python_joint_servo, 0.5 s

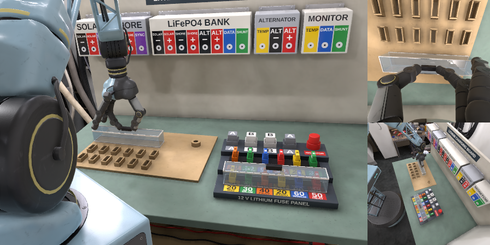R joints -37 43 11 100 -12 38 -62, 542 483 79, 0 -1 -100, -46 89 -1, 34, tips 0 -30 175, 30 107 171, 0 27 177, -30 107 170. Torso joints 495. Camera -12 -388 527, 63 66 -41, 70 -71 -6
arm.servo_j([-0.647, 0.746, 0.191, 1.750, -0.218, 0.669, -1.084])
arm.gripper.move(0.034)
arm.move_thumb(0.000, -0.030, 0.175)
arm.move_index(0.030, 0.107, 0.171)
arm.move_middle(0.000, 0.027, 0.177)
arm.move_ring(-0.030, 0.107, 0.170)
torso.move(0.495)

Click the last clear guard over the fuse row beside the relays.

arm.servo_j([-0.581, 0.627, 0.205, 1.787, -0.179, 0.750, -1.166])
arm.gripper.move(0.020)
arm.move_thumb(0.000, -0.017, 0.171)
arm.move_index(0.030, 0.100, 0.174)
arm.move_middle(0.000, 0.007, 0.171)
arm.move_ring(-0.030, 0.098, 0.176)
torso.move(0.496)
